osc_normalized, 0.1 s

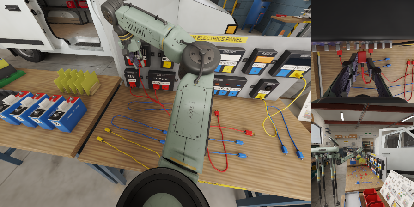R 801 181 237, 27 -22 -94, -6 -98 21, 23. Base. Head 8 46. Camera 236 12 530, 69 10 -72, 15 -99 0

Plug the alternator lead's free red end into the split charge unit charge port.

[0.022, -0.002, -0.001, -0.006, -0.005, 0.000, 1.00, 0.000, 0.000, 0.000, 0.000, 0.000]
